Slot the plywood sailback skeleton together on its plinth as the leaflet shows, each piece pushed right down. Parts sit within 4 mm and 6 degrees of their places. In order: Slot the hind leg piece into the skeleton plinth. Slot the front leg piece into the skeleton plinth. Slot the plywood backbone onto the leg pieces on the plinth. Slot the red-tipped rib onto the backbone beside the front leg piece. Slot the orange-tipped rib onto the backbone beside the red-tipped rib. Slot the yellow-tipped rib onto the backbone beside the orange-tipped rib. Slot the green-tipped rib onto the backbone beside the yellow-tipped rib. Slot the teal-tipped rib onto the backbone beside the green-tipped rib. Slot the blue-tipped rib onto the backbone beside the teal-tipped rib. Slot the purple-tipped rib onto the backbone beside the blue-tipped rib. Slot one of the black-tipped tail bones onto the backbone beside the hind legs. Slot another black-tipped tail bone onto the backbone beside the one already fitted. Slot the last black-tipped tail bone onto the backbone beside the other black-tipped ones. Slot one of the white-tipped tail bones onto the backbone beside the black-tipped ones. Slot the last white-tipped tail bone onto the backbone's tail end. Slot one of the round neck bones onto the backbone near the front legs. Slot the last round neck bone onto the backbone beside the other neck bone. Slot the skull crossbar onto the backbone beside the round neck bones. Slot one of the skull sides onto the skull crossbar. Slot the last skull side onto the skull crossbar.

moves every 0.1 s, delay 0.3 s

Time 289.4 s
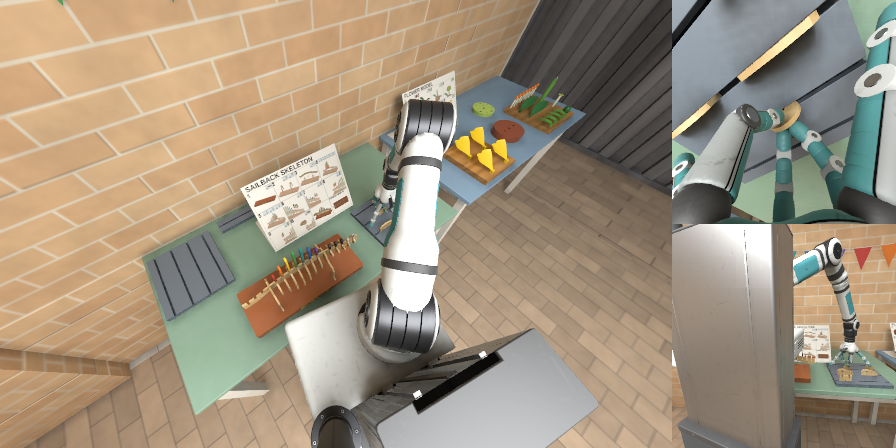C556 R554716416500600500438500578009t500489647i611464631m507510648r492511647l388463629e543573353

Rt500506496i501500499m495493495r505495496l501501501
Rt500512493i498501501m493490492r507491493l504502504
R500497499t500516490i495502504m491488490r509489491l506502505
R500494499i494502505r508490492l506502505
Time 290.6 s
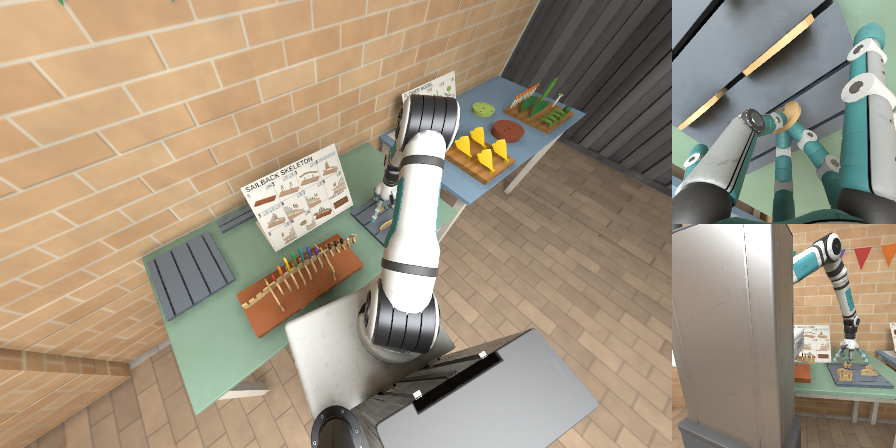C556 R554710416500600501438500578003t500491647i599468641m506508647r493508647l401468640e543570351

R499498498
R497495497
R493490493500502500500
R483478484500507500500
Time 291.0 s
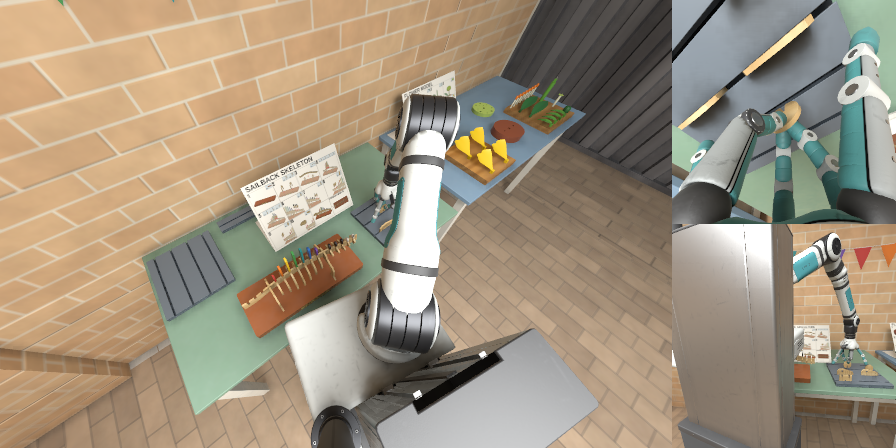C556 R554710416500600500438500578003t500491647i595469643m506508647r493508647l410471644e543569351

R472466474500511500500
R461457465500515500500
R454453459500518500500
R451451456499519500500
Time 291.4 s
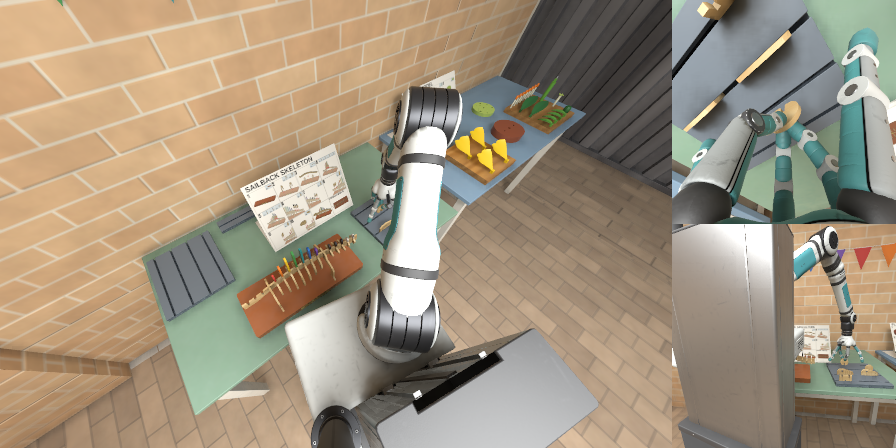C556 R546701410500600501445500584003t500491647i595469643m506508647r493508647l411471645e539560345

R450450456499520500500
R450450456499520501500
R450451455499519501500
R450451455499519501500
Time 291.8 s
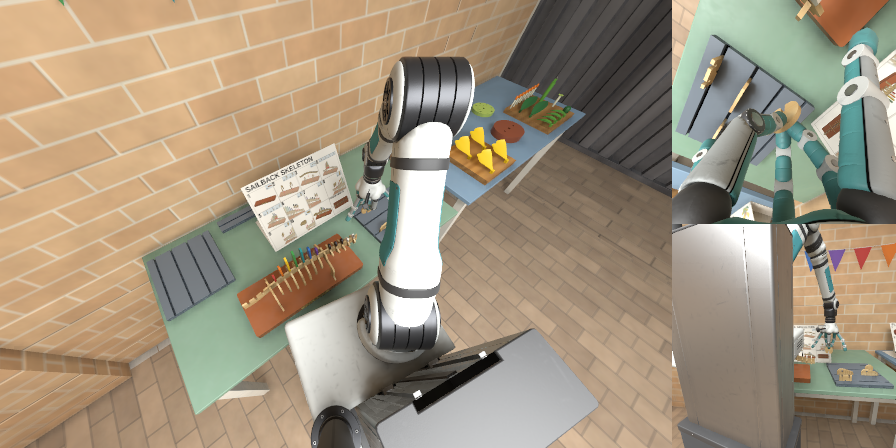C556 R526680392501600501471499596003t500491646i595469643m506508647r493508647l411471645e529542324

R450451456499520501500
R451454456499520501500
R451459456499520500500
R451470456499519500500
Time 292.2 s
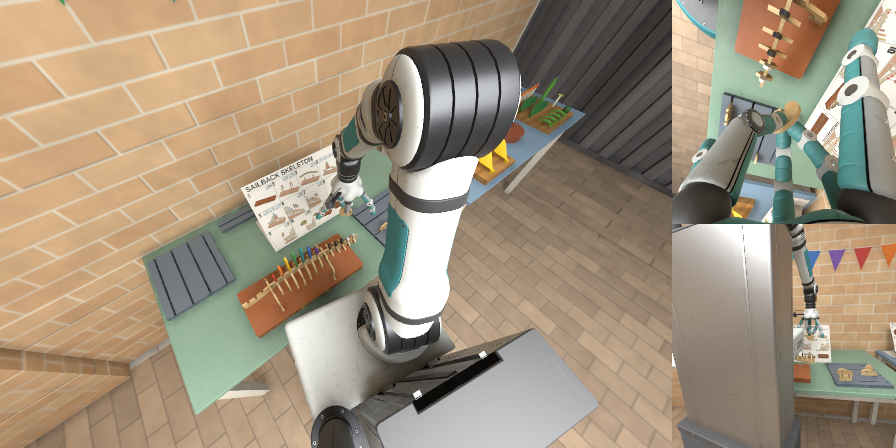C556 R504659374501600501500499600003t500491646i595469643m506508647r493508647l411471645e525531298

R450482456498519501500
R450492457498520501500
R451499457499520501500
R450506456499520501500m492488491
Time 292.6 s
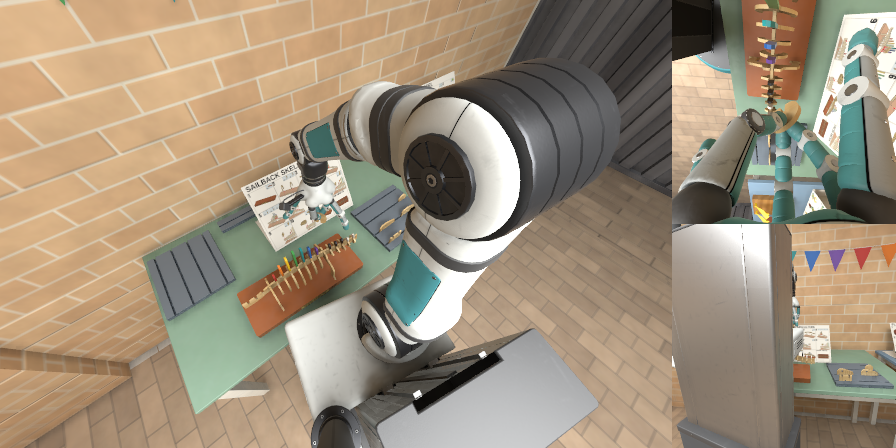C556 R483646355502600501529499596003t500491646i595469643m506508647r493508647l411471645e529529282

R450512456499520501500
R450524457499519501500
R451536457499519501500
R453544459499519501500
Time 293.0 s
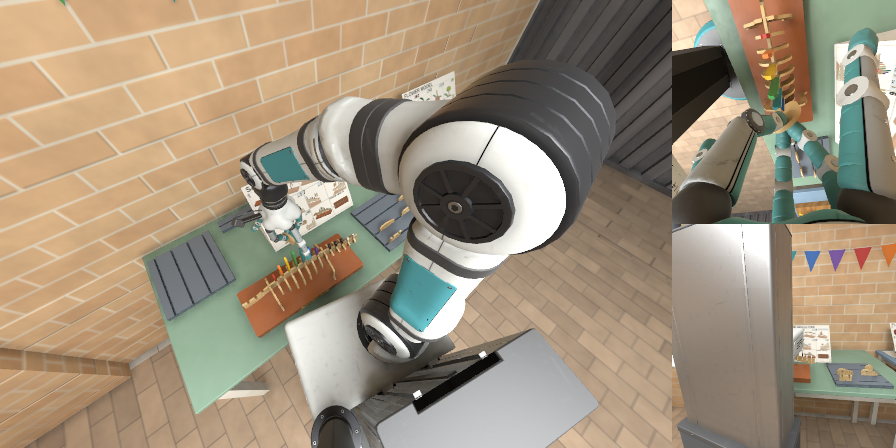C556 R461649336502600500556498583003t500491646i595469643m506508647r493508647l411471645e526529283

R457547462499517502500
R468549471499513502500
R479548480500509501500
R490542490500505501500
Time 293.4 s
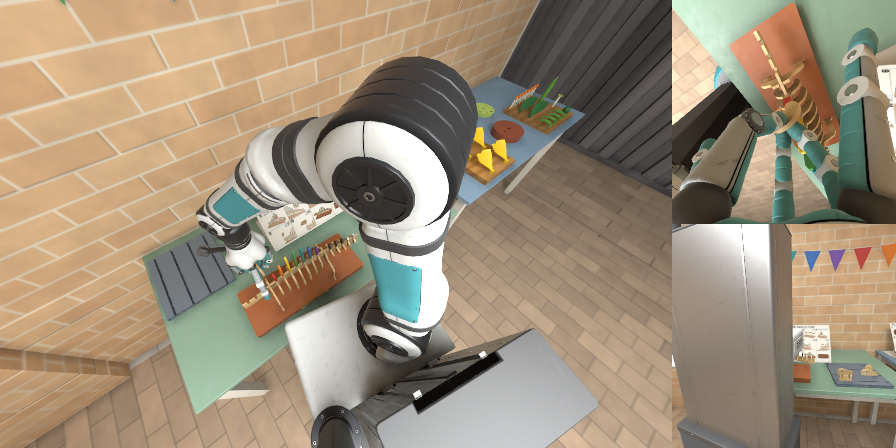C556 R441666318502600500576499565003t500491646i595469643m506508647r493508647l411471645e507533289

R496535497
R500522500
R501511500
hold
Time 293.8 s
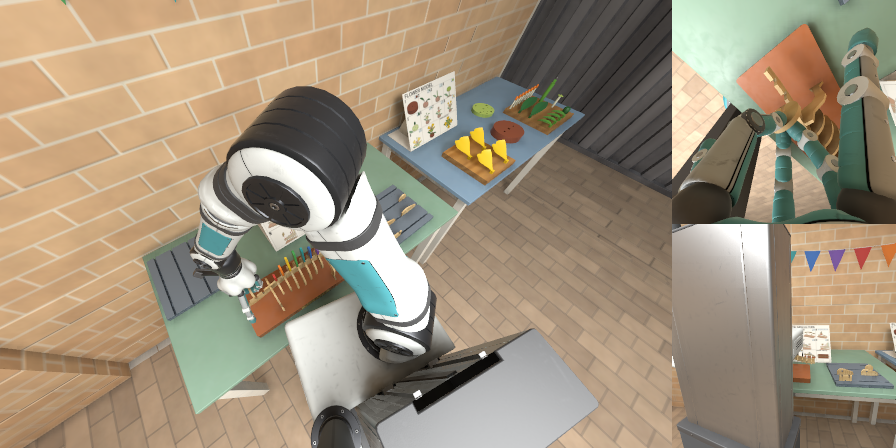C556 R435683313502600500582499558003t500491646i595469643m506508647r493508647l411471645e494539292

R502501499
hold
hold
hold
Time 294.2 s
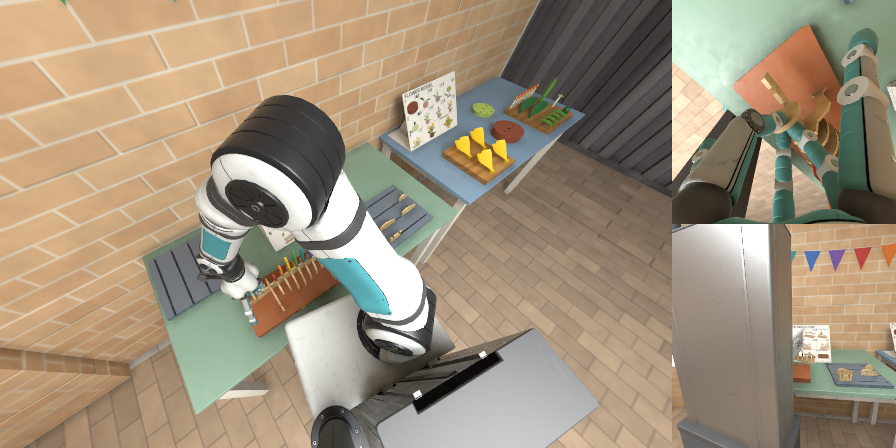C556 R435688313501600499582499558003t500491646i595469643m506508647r493508647l411471645e489541294

hold
R501499501
R502499501
hold
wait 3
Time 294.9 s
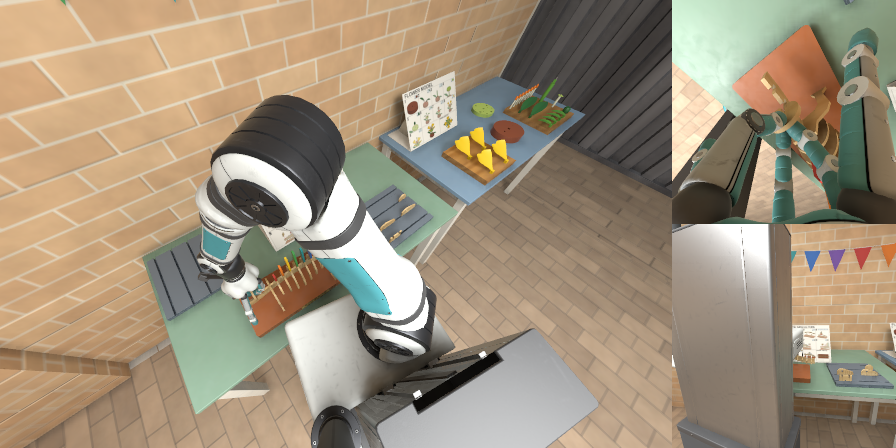C556 R435688313501600499582500558003t500491646i595469643m506508647r493508647l411471645e489541294

R501500500499501501500
hold
R502500500
R502501499
R501504499
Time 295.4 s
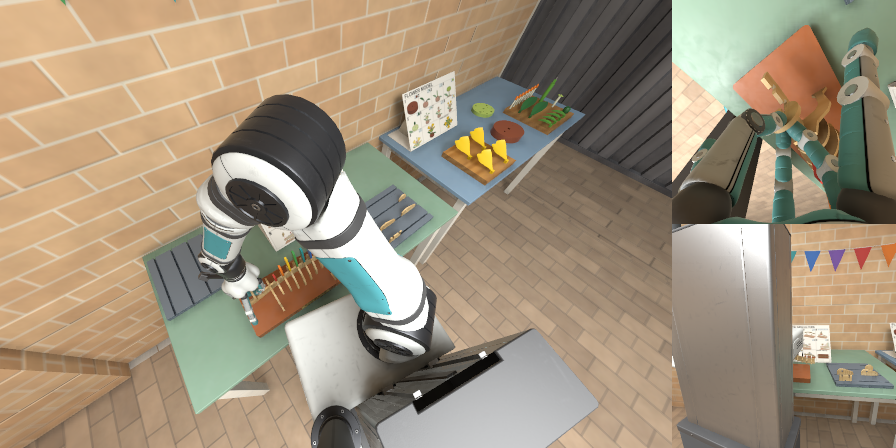C556 R435688313500600498582501557003t500491646i595469643m506508647r493508647l411471645e489541294

R501505499
R501505500
R502504500
R501504500
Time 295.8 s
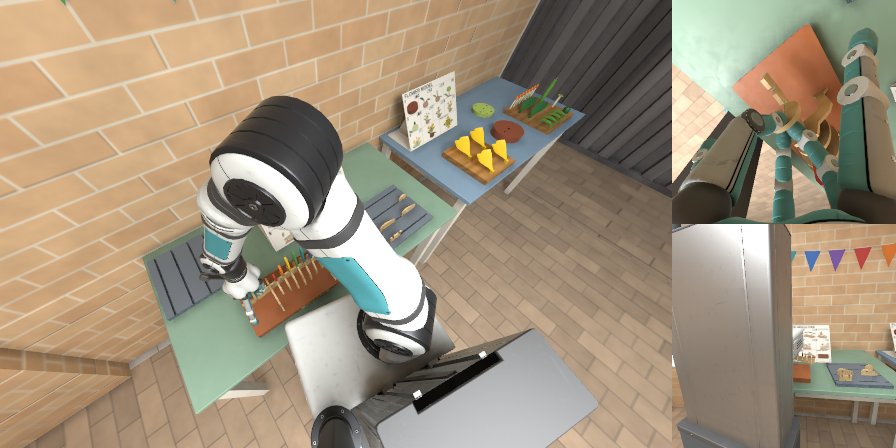C556 R435690313500600498582501557003t500491646i595469643m506508647r493508647l411471645e488542295

R501505500
R501505500
R502505500
R501505499
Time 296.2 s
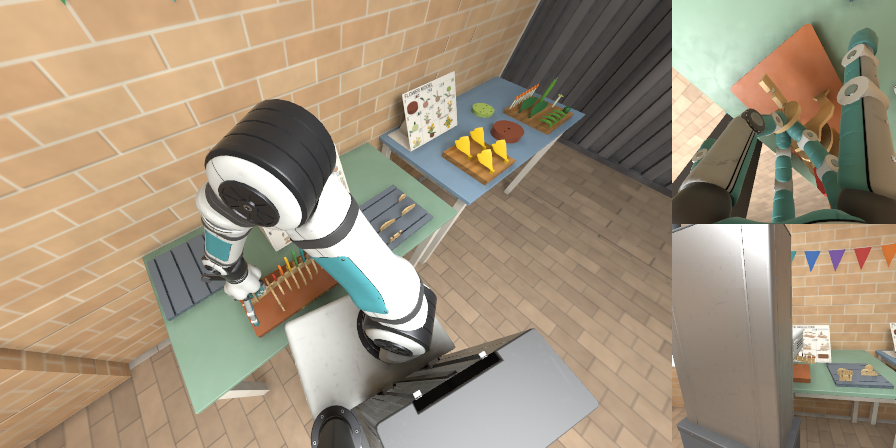C556 R435692313500600498582501557003t500491646i595469643m506508647r493508647l411471645e486543295

R501505499
R501504500
hold
hold
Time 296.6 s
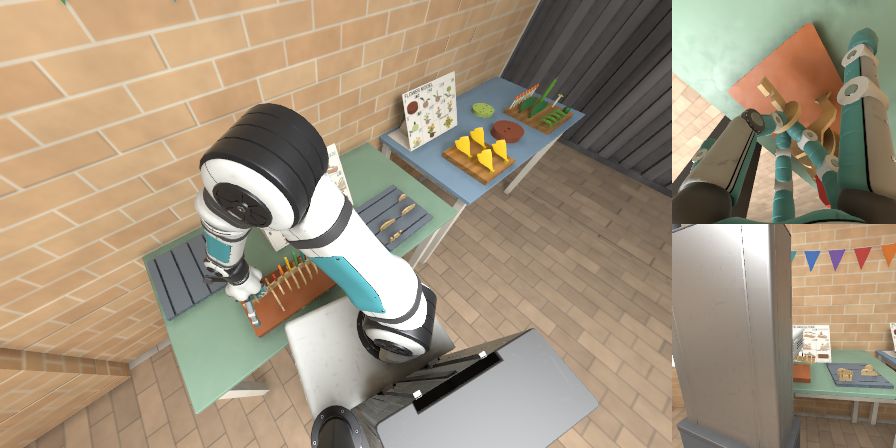C556 R435695313500600498582501557003t500491646i595469643m506508647r493508647l411471645e484545296

Rt500513492m493489493r508492494
Rt500506497i502499499m497495497r503496497
Rt500499500i501500500m499500500r499500500
Rm500500499
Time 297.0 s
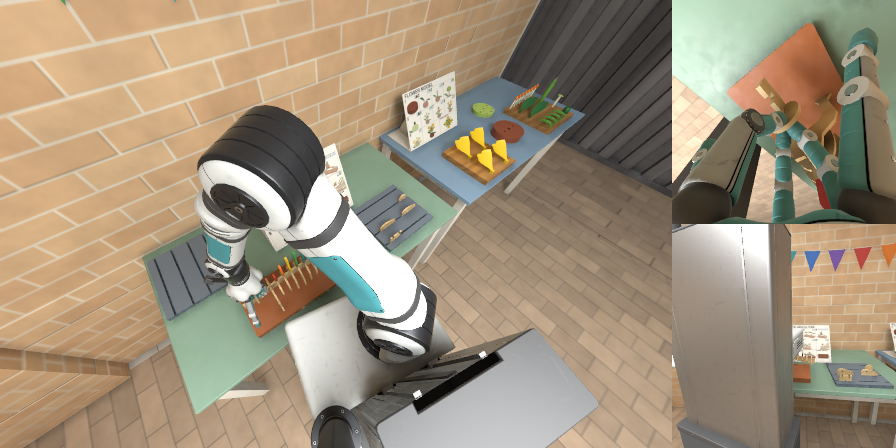C556 R435695313500600498582501557003t500491646i595469643m506508647r494508647l411471645e484545296

Rm500501500r500500499
Rt500500499m501501499r500501499
Rt500498499i504498497m501502499r499502499l496499498
Rt500494500i507497495m503504500r497504500l492497496
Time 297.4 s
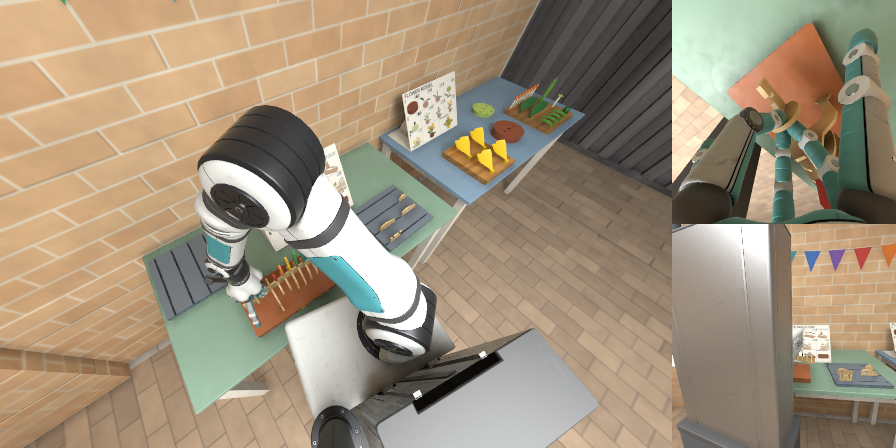C556 R435695313500600498582501557007t500489647i594470644m507509647r492509647l411471645e484545296

Rt500491500i509497494m505506500r496506500l488496494
Rt500494500i513496490m504505500r497505500l485495490
Ri510497493l488496492
Ri512496490l490497493
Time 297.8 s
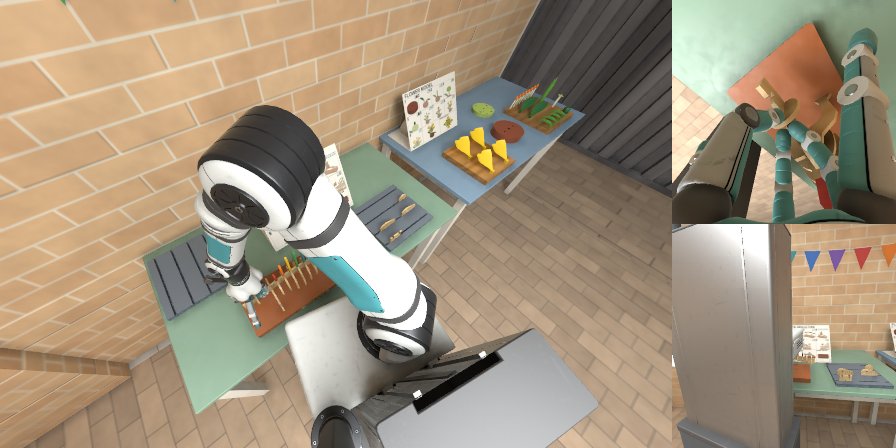C556 R435695313500600498582501557016t500484647i597468642m509513647r490513646l404468641e484545296

Rl493498495
Rl496499496
Ri503499497
Rl498499498
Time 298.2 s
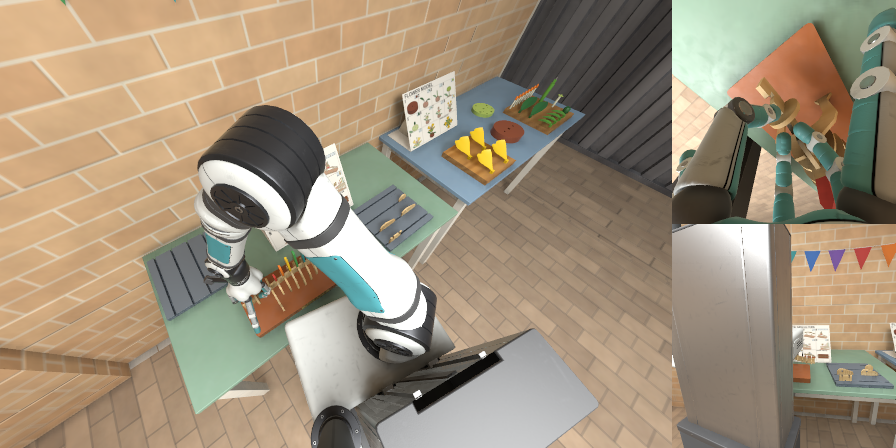C556 R435695313500600498582501557023t500481646i610464632m512516647r488516646l389464631e484545296

hold
R501498499
R501496499i502499498l498500498
R501494500
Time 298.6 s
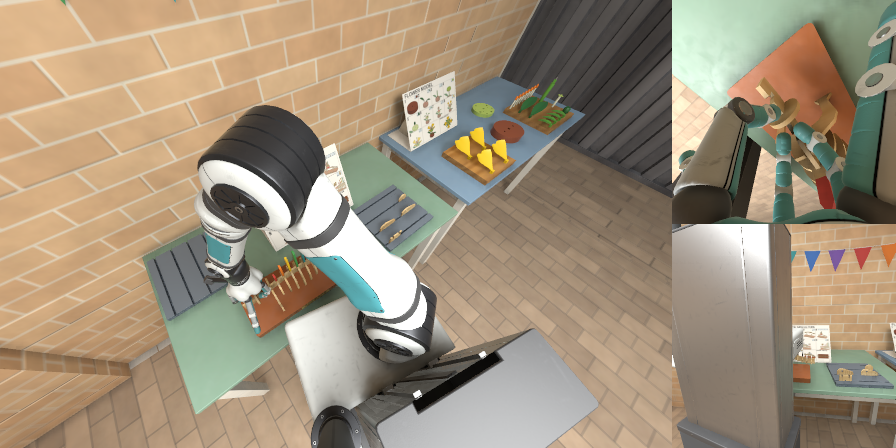C556 R435695313500600498582501557023t500481646i611464631m512516647r488516646l389464631e484545296

R502492500
R503481501i501500499l498499498
R506467504500501500500
R515456512500504500500
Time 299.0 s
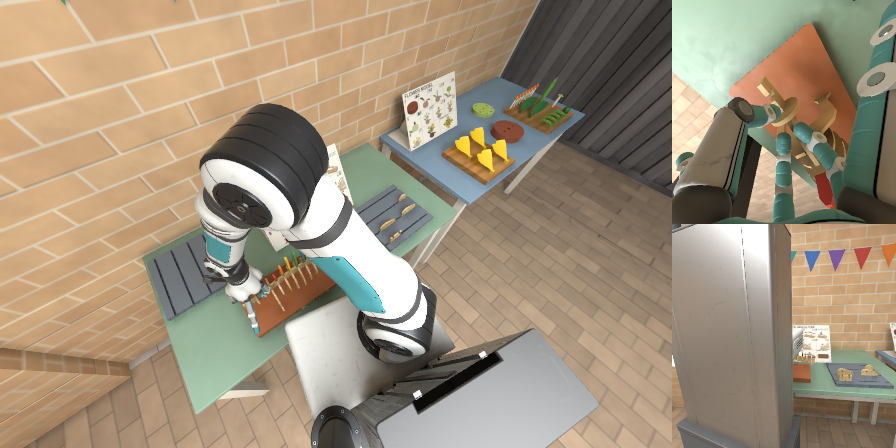C556 R435693313500600498582501557023t500481646i612463629m512516647r488516646l389464631e486544296

R526451521500507500500l499500499
R536449530500511500500i502499498
R545449537500513499500
R549452541500514499500
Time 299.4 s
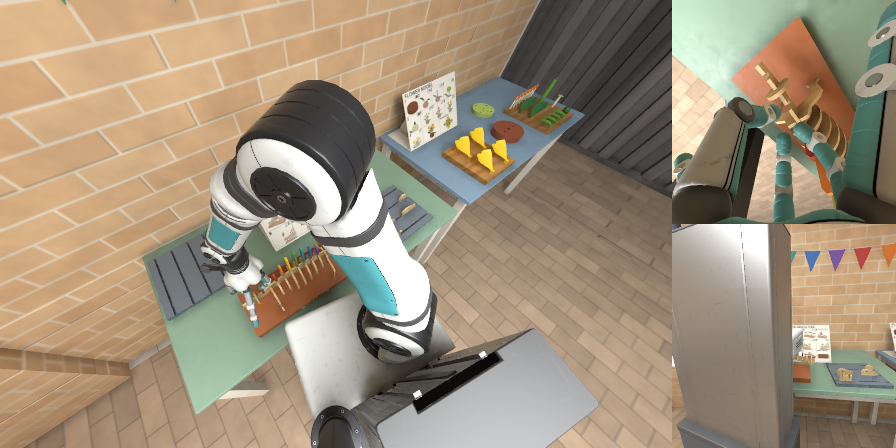C556 R441676318500600498585501553023t500481646i611464631m512516647r488516646l387463629e502535292

R550456542500515499500
R550468542501515499500l498499498
R551482543501515499500
R551493543500515498500
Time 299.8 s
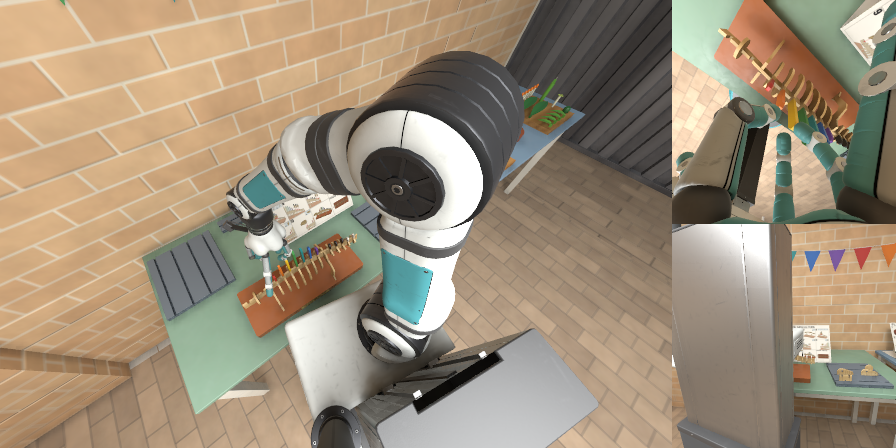C556 R461656335499600498594502534023t500481646i613463629m512516647r488516646l389464631e523530285

R551498544500515498500
R551500544501515499500
R551500543501515499500
R551500543501515499500
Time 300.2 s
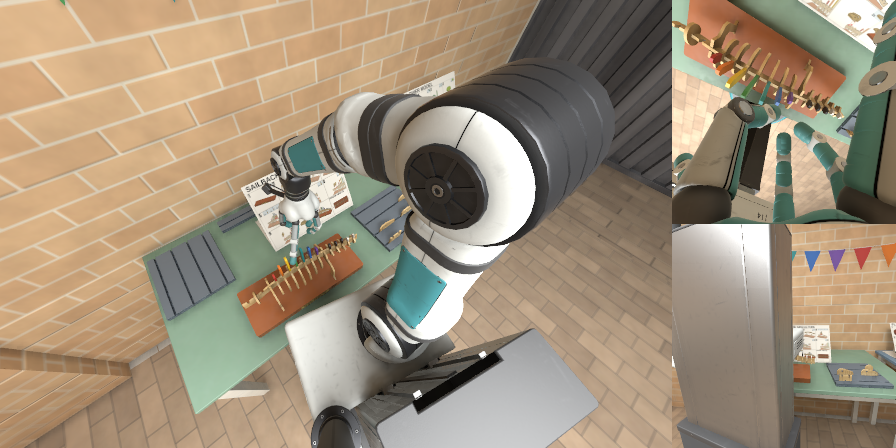C556 R482651353499600498599501512023t500481646i613463629m512516647r488516646l387463629e527529284

R551500543501515499500
R551501543501515499500
R551502543501515499500
R551510543501515498500
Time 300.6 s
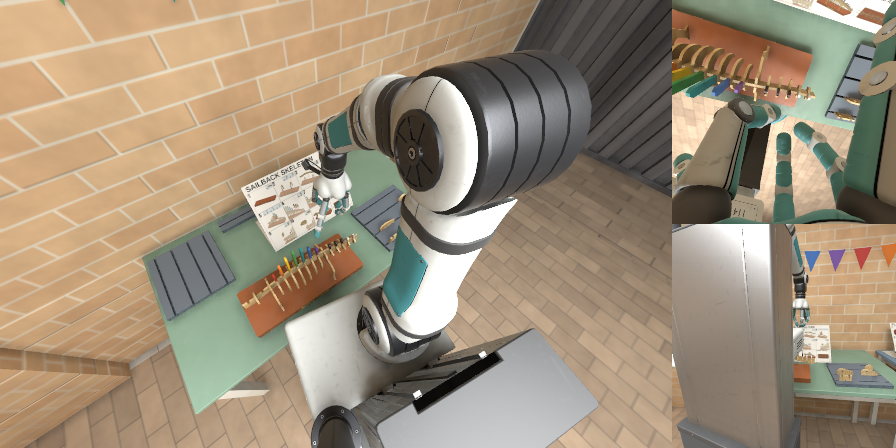C556 R504651372498600499599501490023t500481646i613463629m512516647r488516646l387463629e527530292

R551521543501515498500
R551534543501515499500
R551544543501515499500
R551549543501515499500
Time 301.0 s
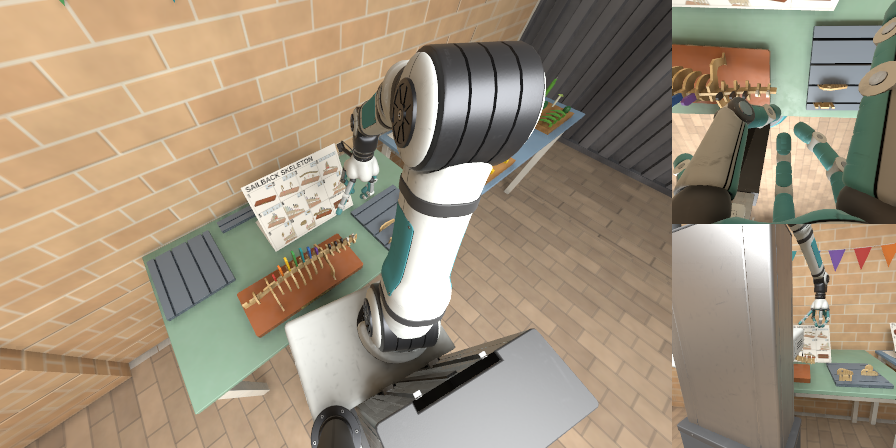C556 R525655390499600499595500468023t500481646i613463629m512516647r488516646l387463629e530534307

R551551542501515499500
R551552542501515499500
R551552542501514499500
R550552541501514499500
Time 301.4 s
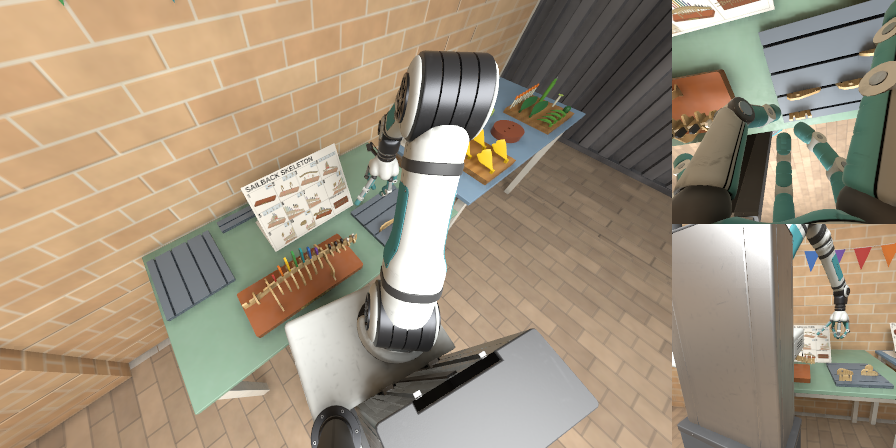C556 R546675408499600499585500447023t500481646i613463629m512516647r488516646l387463629e537547331

R549552541501515499500
R544548537502514499500
R537542530502511499500
R525530520501507499500
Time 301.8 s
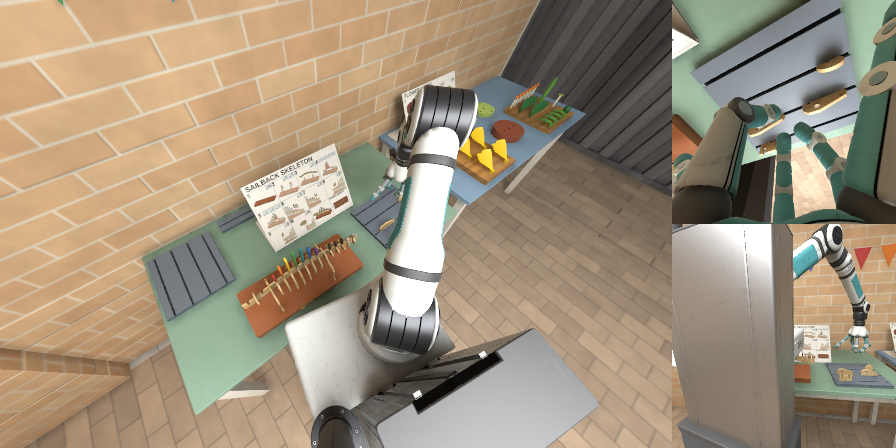C556 R568697426500600499571499430023t500481646i613463629m512516647r488516646l387463629e549570350

R513517511501504499500
R504507504
R501502500
R500500499501500500500
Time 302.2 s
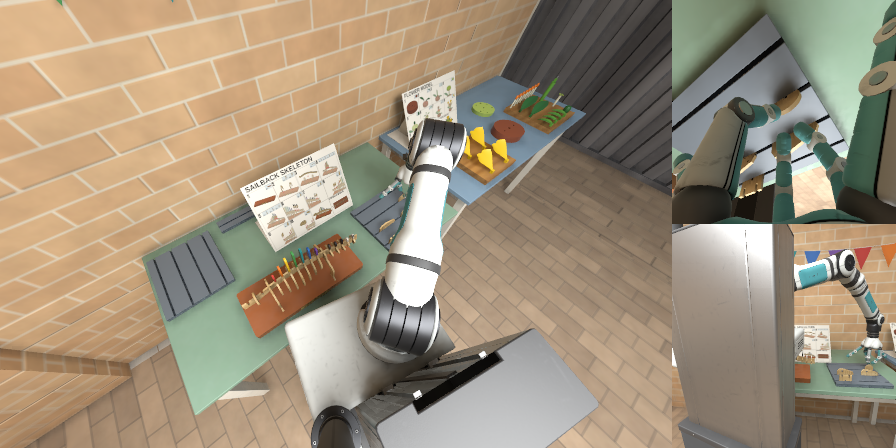C556 R579710436500600499563499422023t500481646i613463629m512516647r488516646l387463629e555587357

hold
hold
R499504499t500504500m497497500r502497500
R497511499t500505500m497496500r503497500
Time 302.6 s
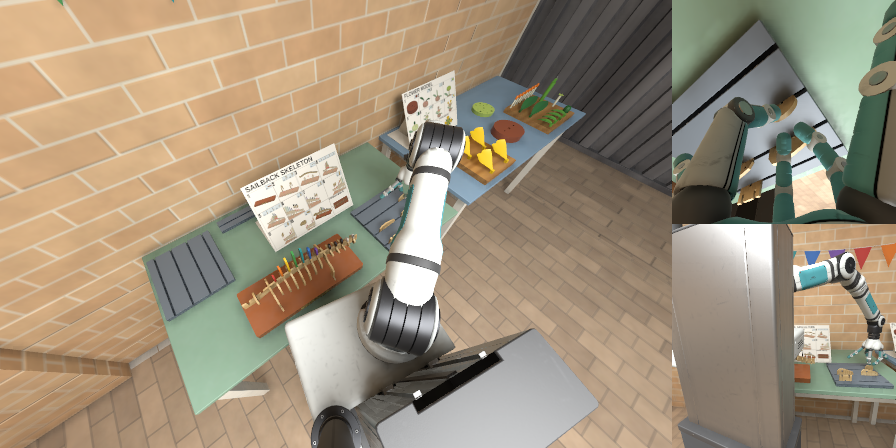C556 R580710436500600500562500422023t500481646i613463629m512516647r488516646l387463629e555588358

R497513499t500505500m497496500r503496500
R499509499t500505500m497495500r503496500
R500505498t500505500m497495500r503496500
Rt500505500m497495500r503496500
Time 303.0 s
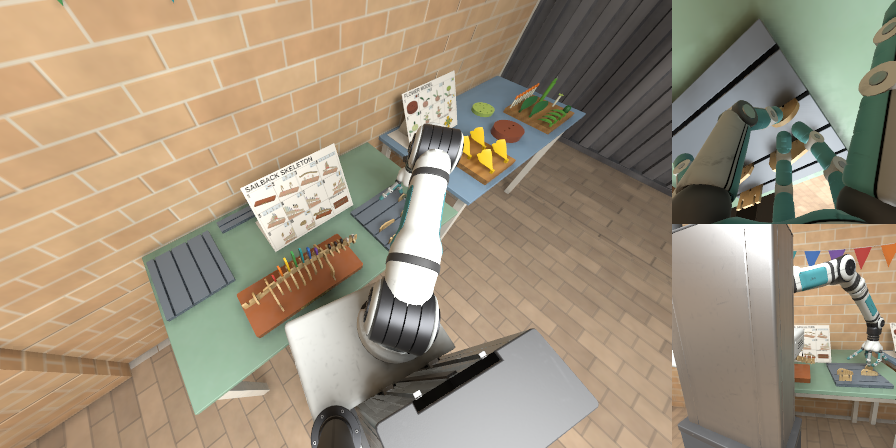C556 R579714436500600500562500422015t500485647i613463629m509513647r490513647l387463629e555590359

Rt500505500m496495499r503496500
Rt500500499m499499499r503495500
Rt500503499m497497498r502498499l501500500
R499499499t500508495i498501502m495493495r504495495l502501502
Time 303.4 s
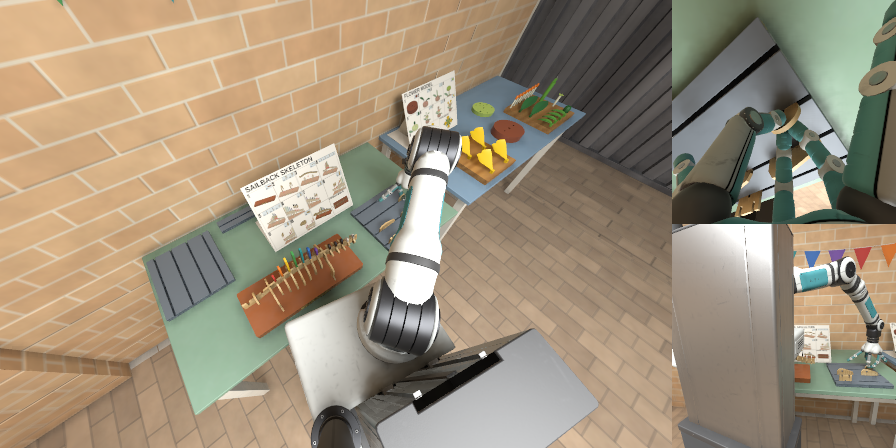C556 R579716436500600500562500422006t500490647i613463629m507509648r493510647l387463629e555591359

R499497499t500514492i495502505m492489493r507492493l505502504
R500494499t500515490i493503506m491488491r508490491l506502505
R500491499i493502506r508490492l506502505
R500488499i494502505r508490493l504501503
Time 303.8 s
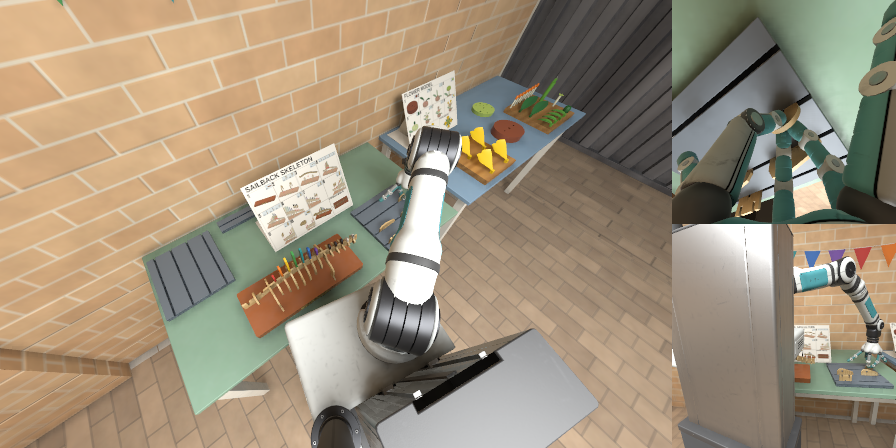C556 R579716436500600500562500422004t500491647i611464631m506508647r493508647l391465633e555591359

R499488499t500514492i494502505l502501502
R499489499i494502504
R500493499
R500496499
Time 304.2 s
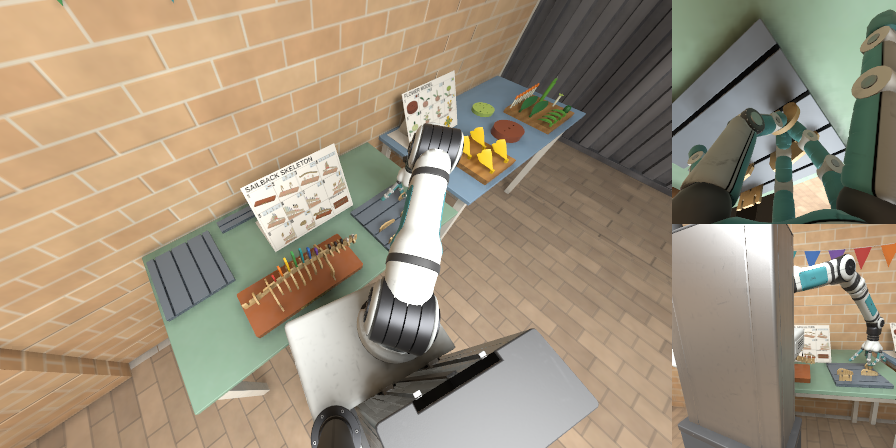C556 R579712436500600500562500422003t500491646i604466637m506508647r493508647l399467640e555588358

Ri496501502l501500501
Ri495502503m492488491
Ri494502503
hold
Ri496501502
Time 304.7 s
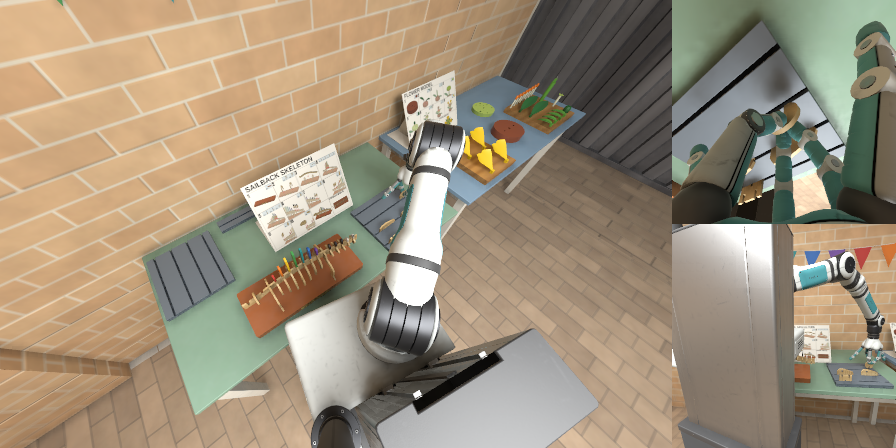C556 R579710436500600500562500422003t500491647i597468641m506508647r493508647l399468640e555587358

R498499498i496501502
hold
hold
hold
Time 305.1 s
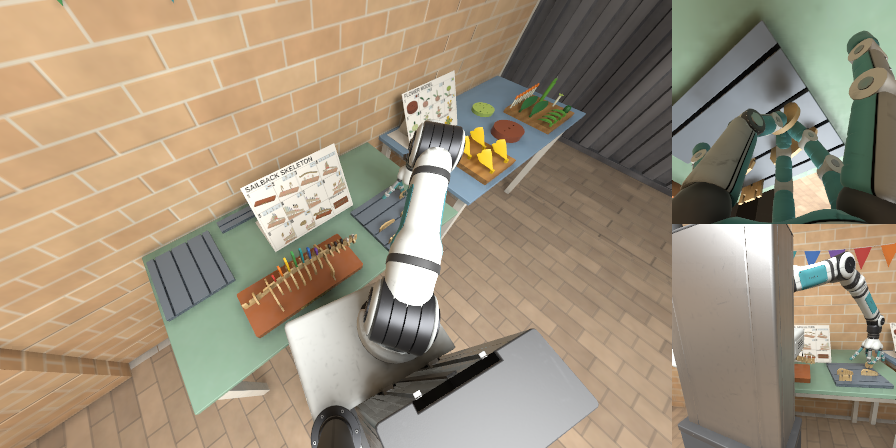C556 R579710436500600500562500422003t500491647i592470644m506508647r494508647l402468641e555587358

R497495496500499500500
R493488493500498500500
R483475485500495500500
R472463475500492500500
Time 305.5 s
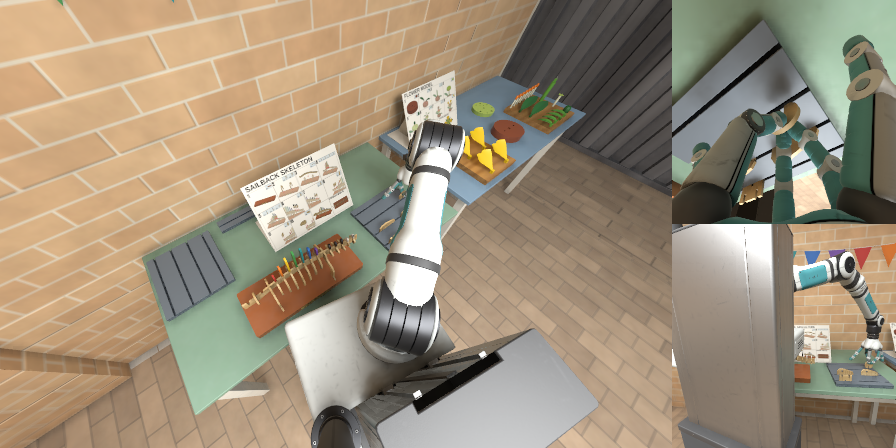C556 R579710436500600500562500422003t500491647i589471645m506508647r494508647l402468641e555586357

R461453465500488500500
R454449459500486500500
R451448457500485500500
R451449457500484501500
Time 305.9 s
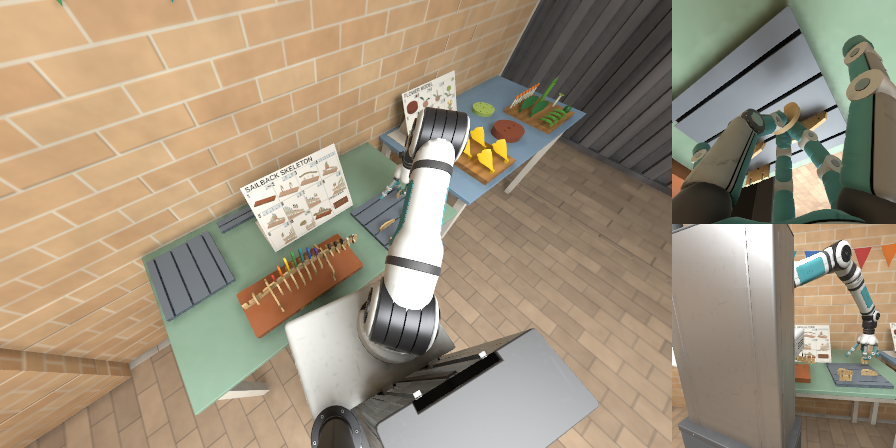C556 R570698428500600500570500428003t500491647i589471645m506508647r494508647l402468641e548568349

R451449456499484501500
R451448456499485500500
R450448456499485500500
R450449456499485501500
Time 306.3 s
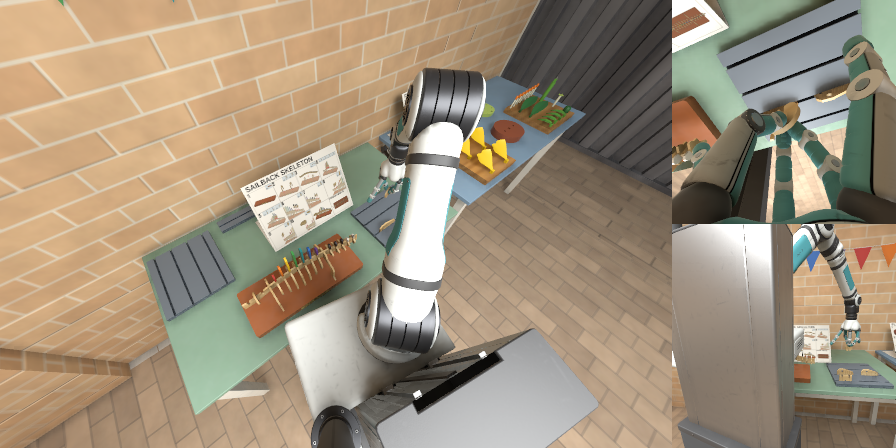C556 R549676410500600502584501446003t500491647i589471645m506508647r494508647l402468641e537546329

R451455456499485501500t500514491m493487491r507491493
R452462457499484501500
R451476457499484501500
R451488457499485501500
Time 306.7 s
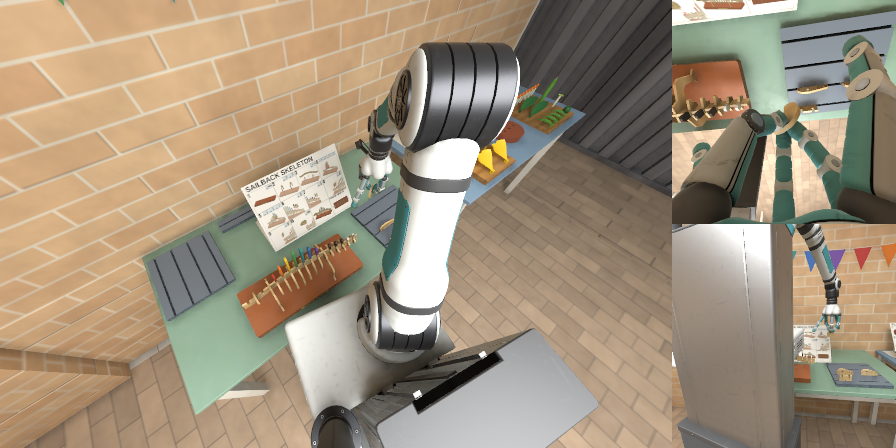C556 R528655392500600502594501466003t500491647i589471645m506508647r494508647l402468641e530533304

R451496457499485501500
R451498457499485501500
R451499457499484501500
R451499457499484501500
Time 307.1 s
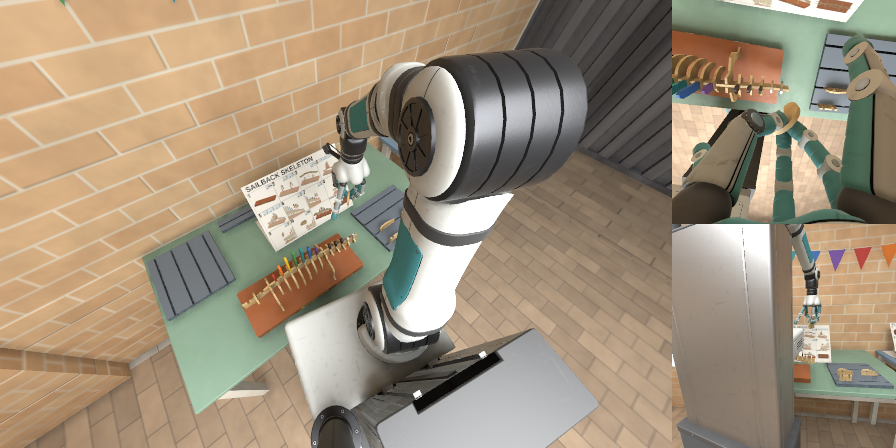C556 R506646374500600502599500489003t500492646i589471645m506508647r494508646l402468641e528530287

R451500457499485501500
R451500457499485501500
R451501458500485501500
R452504458500485501500
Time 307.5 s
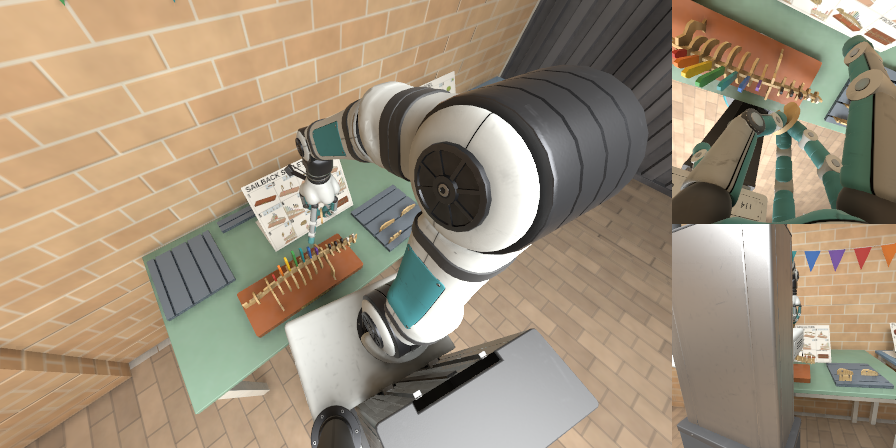C556 R485646355500600502599500512003t500492646i589471645m506508647r494508646l402468641e530529280

R451515457499484501500
R451527458499484501500
R453539460499485501500
R458546463499487502500
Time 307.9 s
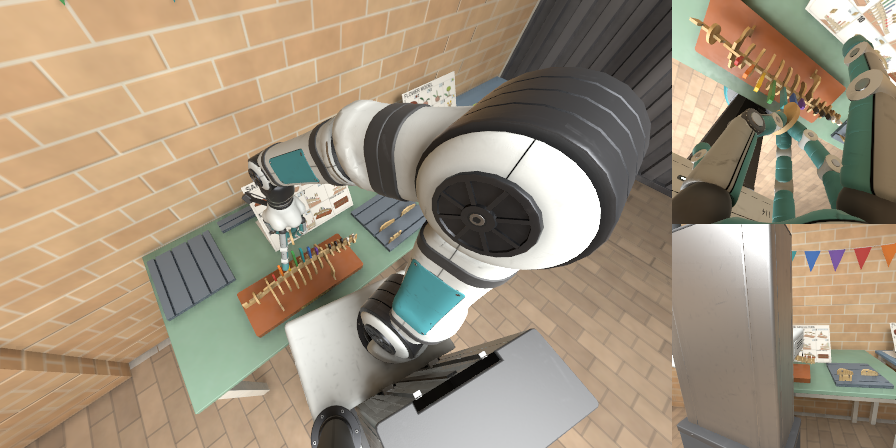C556 R464648337499600503594500535003t500492646i589471645m506508647r494508646l402468641e528529281

R468549471499490502500
R479549481499493502500
R490545491
R497538497500499501500
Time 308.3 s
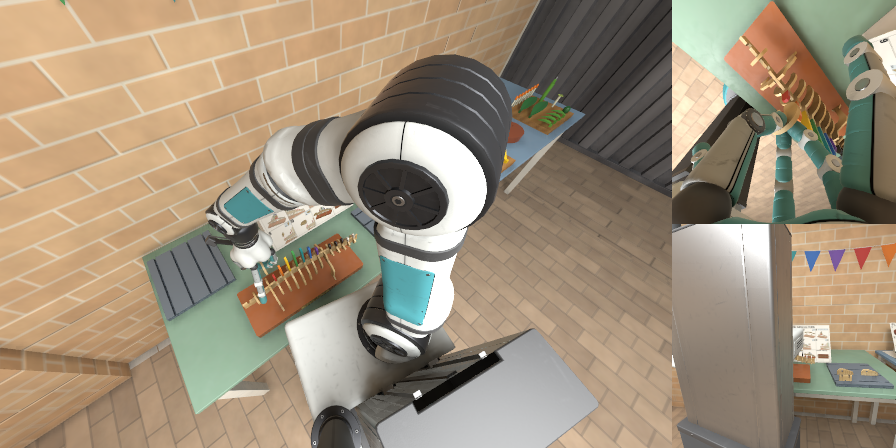C556 R445665320499600502585500553003t500492646i589471645m506508647r494508646l402468641e510532289

R500524499
R500512500
R501504500
hold
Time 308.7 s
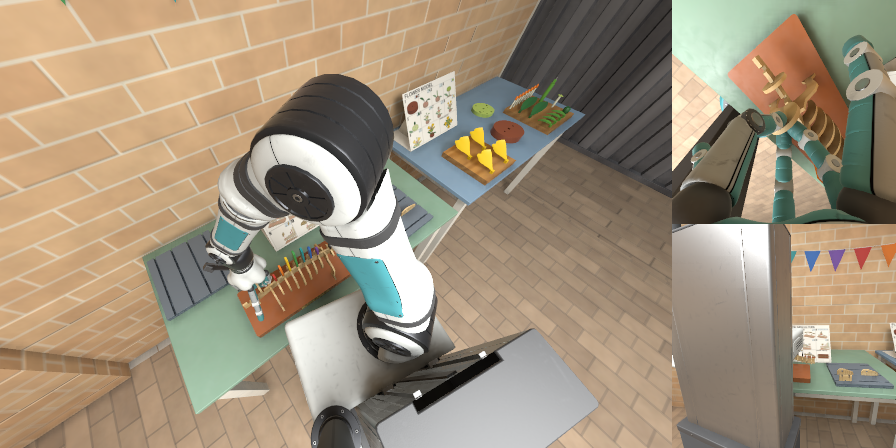C556 R441683316498600502582501557003t500492646i589471645m506508647r494508646l402468641e496538293

hold
hold
hold
R502500500
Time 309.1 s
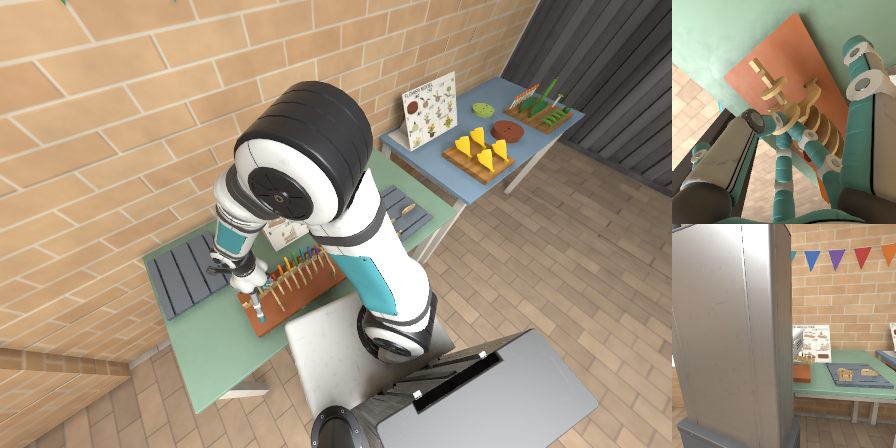C556 R440685316497600502582501557003t500492646i589471645m506508647r494508646l402468641e495538294

R503500501
Rm492487491r506491494
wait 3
R500500500
R500501500501501500500
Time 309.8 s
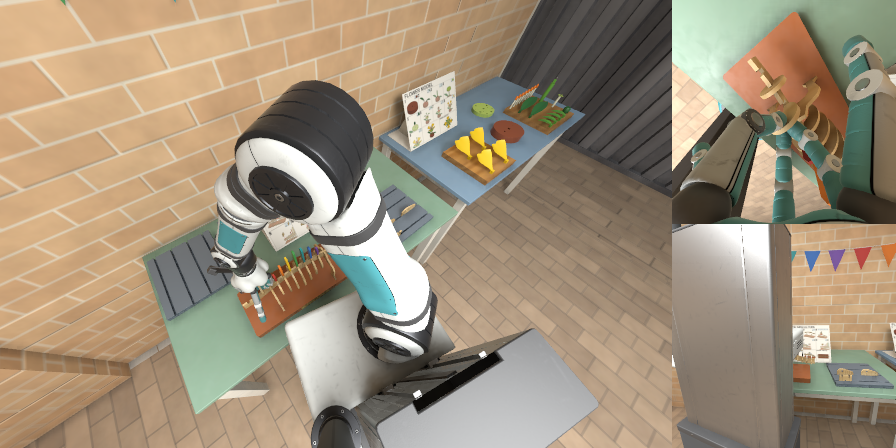C556 R441685317497600502582501557003t500492646i589471645m506508647r494508647l402468641e495538294

R501501500
R502501500
R502503500
R501505500
R501505500
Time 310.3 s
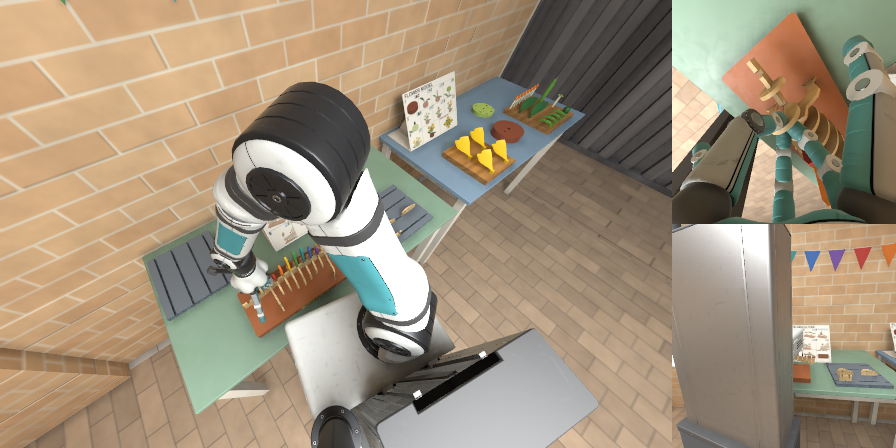C556 R441686317498600502582501557003t500492646i589471645m506508647r494508647l402468641e495539294

R501505500
R501505500
R501505500
R501505500
